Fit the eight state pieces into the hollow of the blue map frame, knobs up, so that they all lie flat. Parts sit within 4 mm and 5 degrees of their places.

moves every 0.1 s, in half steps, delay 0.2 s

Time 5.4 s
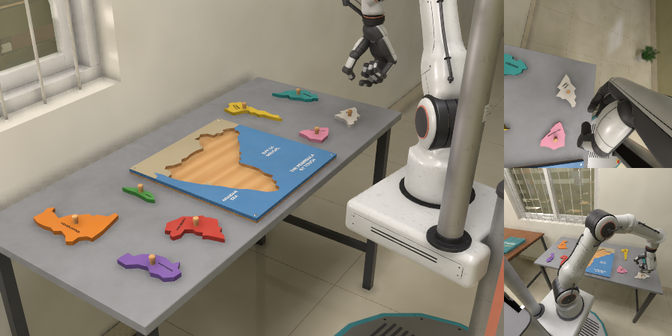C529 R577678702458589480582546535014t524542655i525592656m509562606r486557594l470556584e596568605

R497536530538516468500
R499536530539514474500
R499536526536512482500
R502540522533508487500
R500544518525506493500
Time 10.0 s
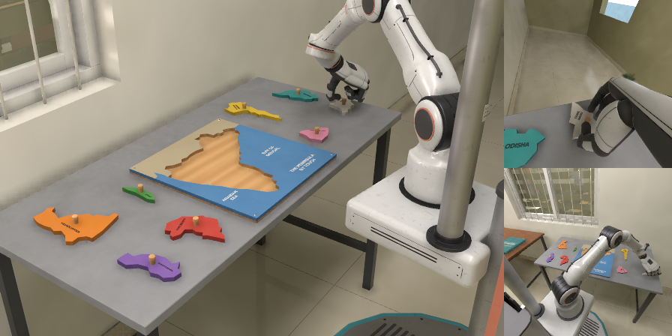C529 R576708745492594534597499526013t524542655i524591656m509562606r486557594l470556584e580595628

R500504498i501494500
Ri501494500
Rt500502500i501494500
Rt500502500i500494500
Rt500503500i500494500
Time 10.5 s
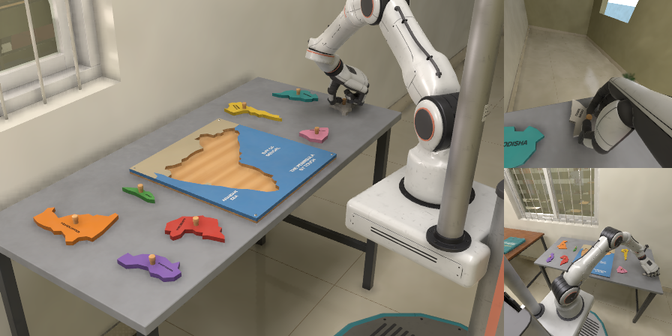C529 R576710745492594534597499526002t524548655i526583657m509561605r486557594l470556584e580596629

Rt500500499i500498499
Rt501503498i501497497m500500498r500500498l500500499
Rt501506497i501494496m500499495r500500496l500500496
R500496498t501507497i501493496r500500496l501500496
R500486498t501508497i501493497m500500495r500500496l501501496
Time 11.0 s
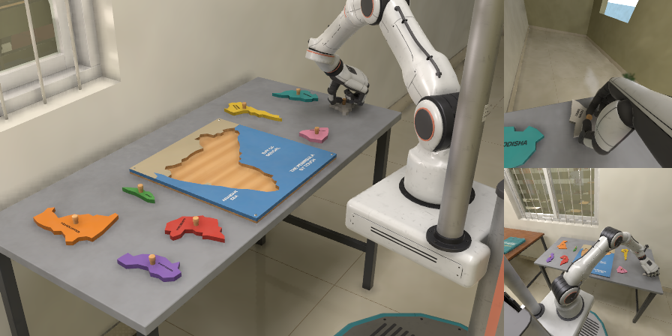C529 R576710745492594534597499526001t524549654i526580656m509561603r486557592l470556583e580596629

R500472498m500500495r500500496l501501496
R495452491500498500500r500501496
R490438479m500500496r500501496l500501497
R480438462500494500500m500500496r500501496l500501497
R472450445500492500500
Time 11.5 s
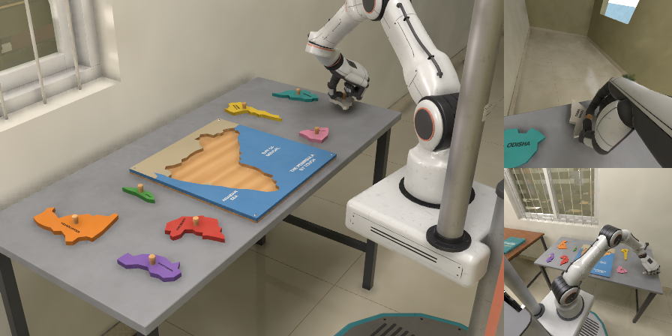C529 R574700742491594534596499527000t524550654i526580657m509561595r486558585l470557576e580591625

R461470430500490500500m500501496r499501496l500501497
R454484417500488500500
R451494410498486500500
R450498406498486500500m500502498r500502499l500501499
R450500406498486502500
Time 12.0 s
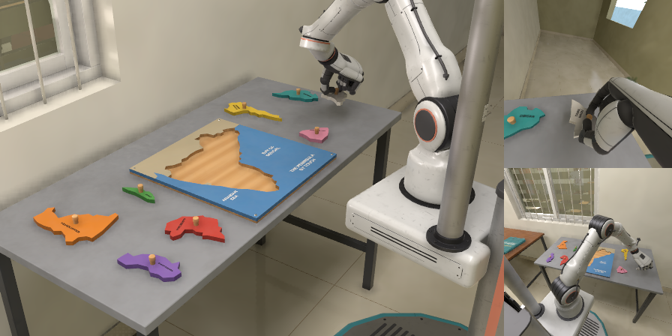C529 R564694724488594533593499537000t524550654i526580657m509562591r486559580l469559573e579576611

R450498406498484502500
R450498406498484500500
R448500406498486500500
R448500406498486502500
R448498406498484502500
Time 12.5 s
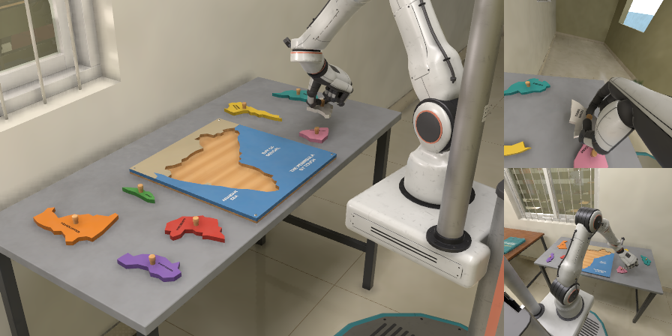C529 R548694696483593531587499550001t524550654i526580657m509564589r486560580l469559572e577567596

R448498404498484500500
R448498406498486500500
R449500408498486502500
R449500408498484502500
R448500406496484500500
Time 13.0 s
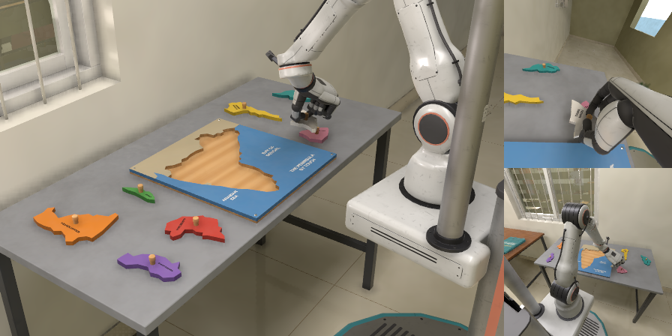C529 R534694673479593529580499560001t524550654i526580657m509564589r486560580l469559572e577562583

R447498408496484500500
R448498406498484502500
R448500406498484502500
R448500406498484502500
R445500408498484502500
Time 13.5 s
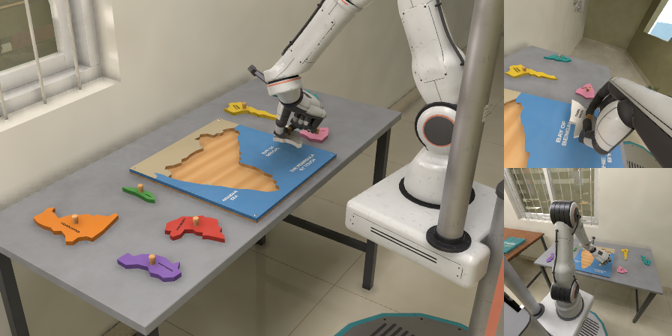C529 R518694644475593526570499572001t524550654i526580657m509564589r486560580l469559572e576560572

R447500408496484500500
R451504412496486500500
R456512423496486502500
R463520436498488502500
R476528459498492502500
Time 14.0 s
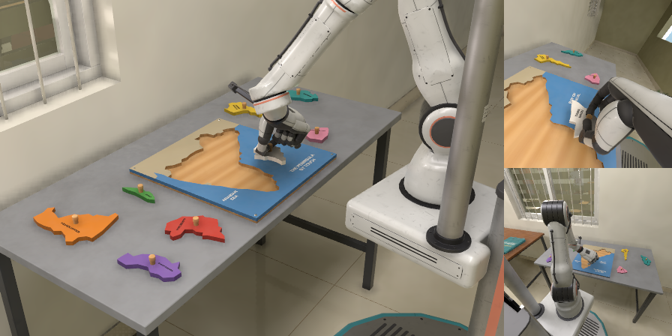C529 R506696623473594522561499580001t524550654i526580657m509564589r486560580l469559572e572560565

R486532478
R495528491
R498520498498498500500
hold
hold
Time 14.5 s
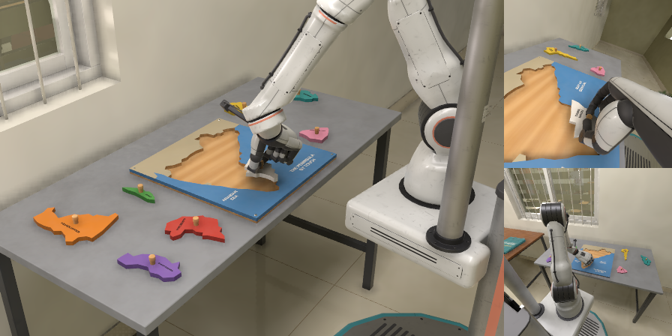C529 R502703616472594521557499582001t524550654i526580657m509564589r486560580l469559572e566563564

hold
hold
R502500500
hold
hold
hold
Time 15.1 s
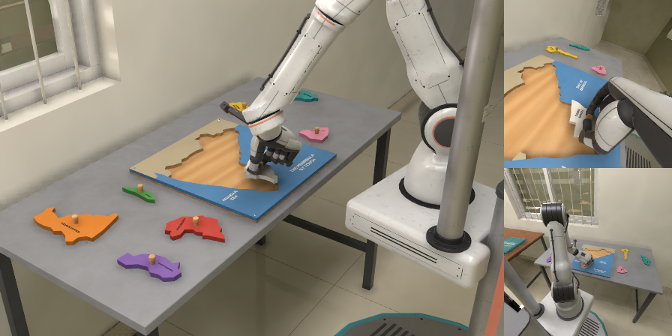C529 R502704616472594520557500582001t524550654i526580657m509564589r486560580l469559572e565563564

hold
hold
hold
hold
R504498502
hold
R502498502
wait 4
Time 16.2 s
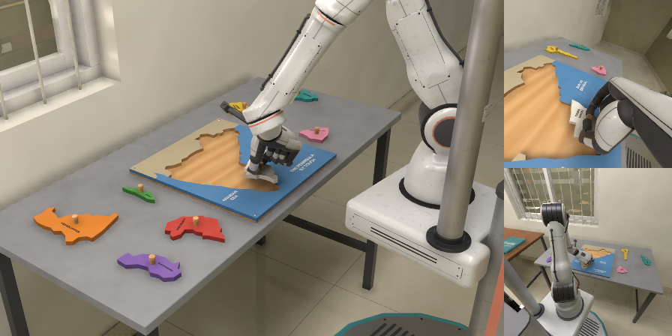C529 R502704617472594520557500582001t524550654i526580657m509564589r486560580l469559572e566563564

hold
R502500498500502500500
R503504494500504502500
R503506492502504502500
R505506492502504500500
R503506492502506500500
R502508496
R502510500i502492496r499501499
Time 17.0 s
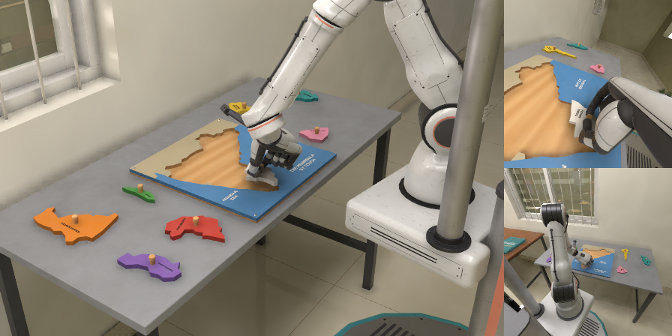C529 R502705615472593522560499580001t524550654i526580657m509564589r486560580l469559572e563564563

R502510500
R502510500
R502510500
R504508500
R508506501
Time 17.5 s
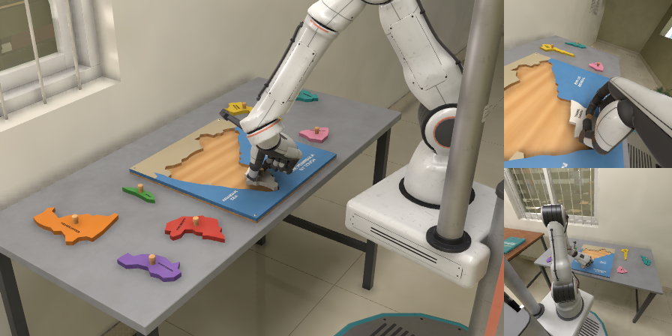C529 R502708615472593523561499579001t524550654i527580657m509564589r485561579l469560572e560566563

R510502501
R508500501
hold
hold
hold
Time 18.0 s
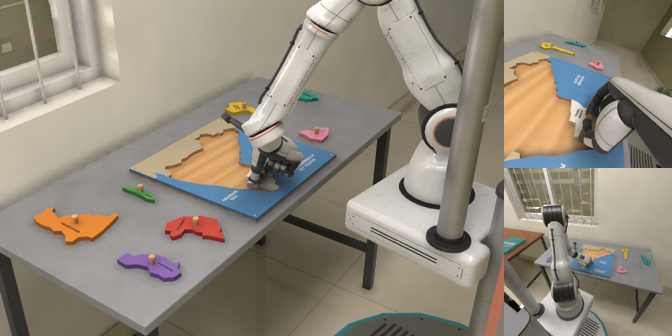C529 R503710615472593523561499579001t524550654i527580657m509564589r485561579l469560572e560566564

R502500500t500503499i500496498
Rt500501500i500499500
Rt500499500i500501500
Rt500498500i500502500
Rt500498500i500502500
Rt500497500i500503500
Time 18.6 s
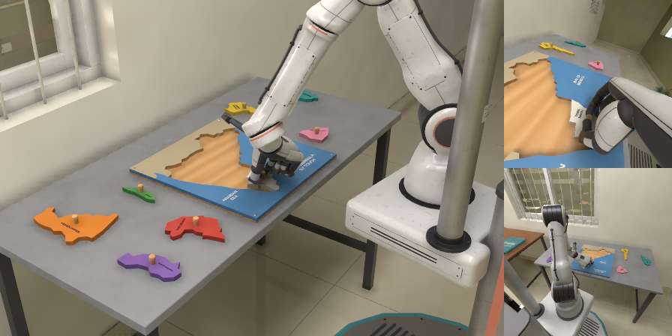C529 R503710615472593523561499579004t524547655i526582657m509564589r485561579l469560572e560566564

Rt500492500i499509500m500499506r500498505l501497503
Rt500494500m500499508l500498504
Rt500497500m500499508r501496506l501497508
Ri499502499m500500508r500499508l501500505
Rt500501500m499499508r500499506l501500503
R502488500r500501505l501500502
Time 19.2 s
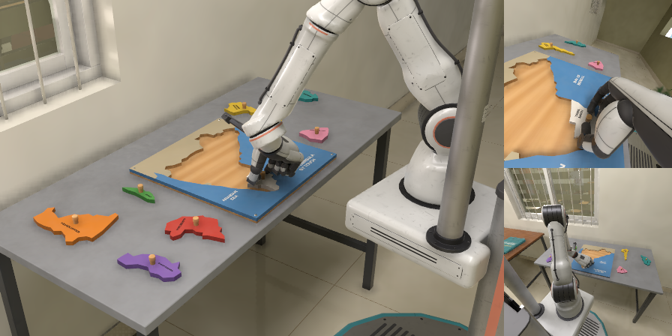C529 R503710615472593523561499579014t524541654i525591657m509563598r486557586l469556579e560566564

R502474500500498500500m500500503r500500503l500500502
R501456506r500500503l500500502
R501442514498496500500m500500501l500500502
R496440534496490496500
R494450556495484491500l501499502
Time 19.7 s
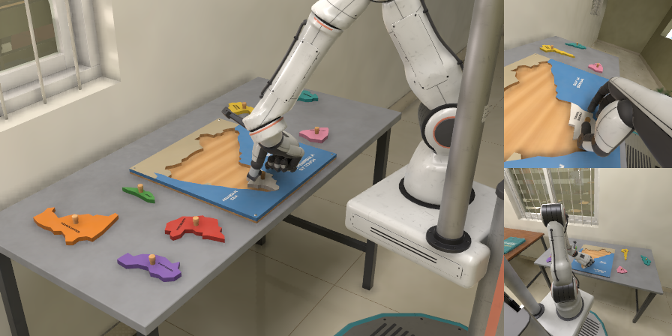C529 R503703616472593522560499580014t524542654i525592656m509562605r486557593l469557582e567562563

R492470576493478489500
R491486590491474487500
R489494601494470485500
R489498605495468485500
R487500605495468485500
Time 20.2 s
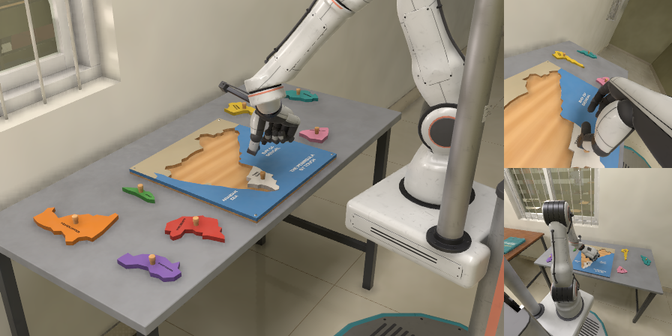C529 R501694637479597509541500591014t524542654i525592656m509562605r486557594l470555584e573561571

R487500607496468483500
R486498609498468482500
R487498607500470484500
R487500607502468484500
R487500605504468484500
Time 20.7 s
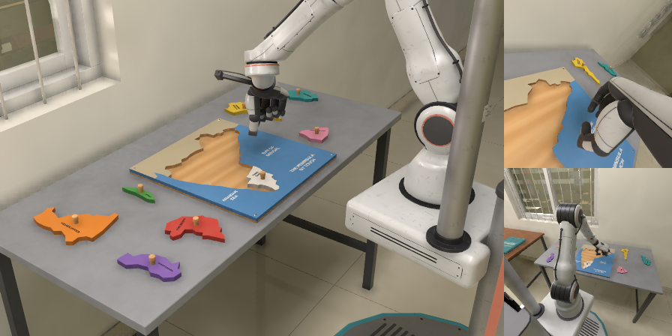C529 R498694663493600501514500599014t524542654i525592656m509562605r486557594l470555584e568566584

R487498607504468484500
R487498607504468484500
R487500607506468485500
R485500605508468485500
R485500605508466485500
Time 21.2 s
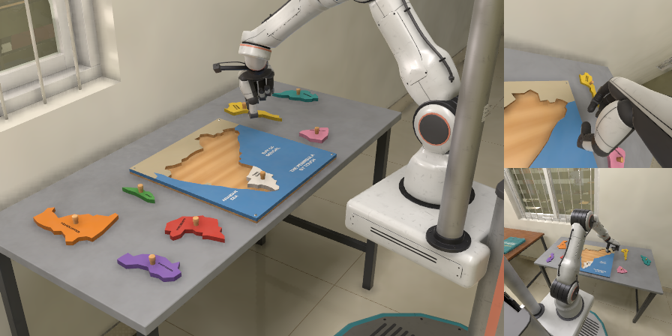C529 R495694694512599502481500598014t524542654i525592656m509562605r486557594l470555584e563577600

R485500605510466485500
R487502605512468485500
R485502603511468487500
R486510591511472489500
R490520579511476491500
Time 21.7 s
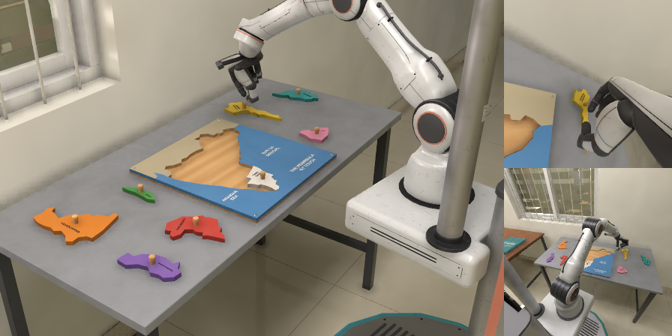C529 R493693721524596513455500589014t524542654i525592656m509562605r486557594l470555584e558593614

R492532557509482493500
R494538540506486497500
R496534520
R497524506504498500500
hold
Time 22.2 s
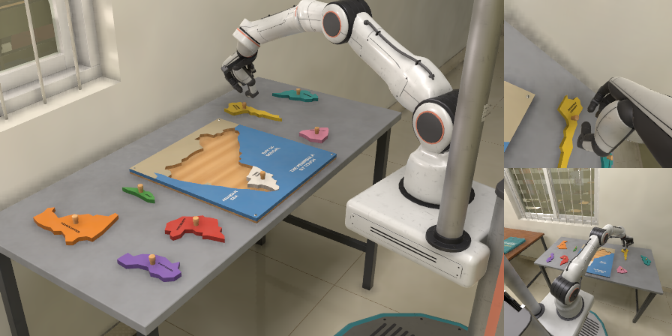C529 R491700738529593522440500580014t524542654i525592656m509562605r486557594l470555584e556608622

hold
hold
R500500498
hold
hold
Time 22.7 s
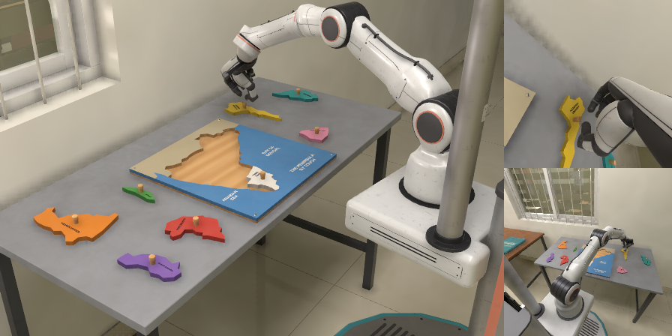C529 R490702738529593524439498580014t524542654i525592656m509562605r486557594l470555584e556608622

hold
R500498496
hold
hold
hold
hold
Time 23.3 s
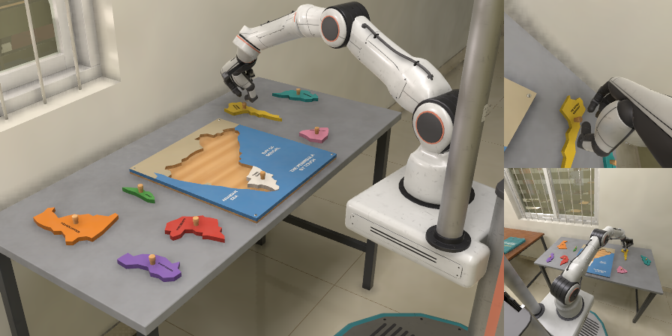C529 R490702738529593524439498580014t524542654i525592656m509562605r486557594l470555584e556608622

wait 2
R502512496
R502524496500498502500
R502530496
R502524498500500500500t500502500i500498500
R500518498t500505500i500496500
R500512498i500496500
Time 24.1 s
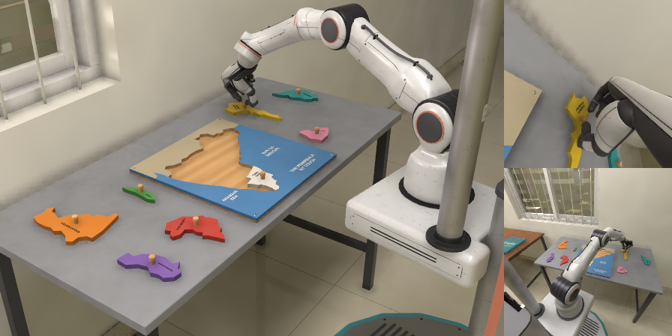C529 R490709738528593523439499579012t524543654i525591656m509561605r486557594l470555584e555610623

Ri500495500
R502500498t500502500i500495500
Rt500502500i500495500
Rt500502500i500495500
Rt500503500i501495500
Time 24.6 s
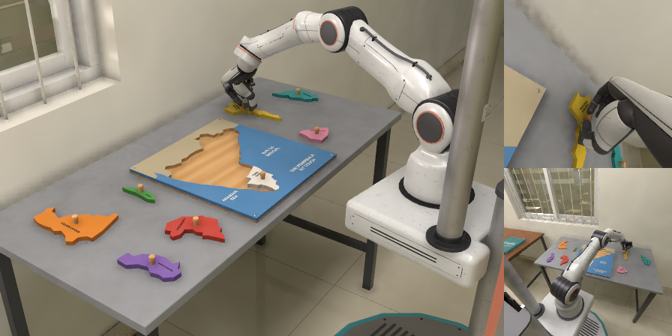C529 R490710738528593524439499579005t524547655i525585657m509561605r486557594l470555584e555611623

Rt500504500i501495500
Rt500499500i500499500
Rt500501498i500497498m500500499r500500499l500500499
Rt501504497i501495496m500500496r500500496l501501496
Rt501507497i501493496m500500495
Rm500500495r500500496l501501496
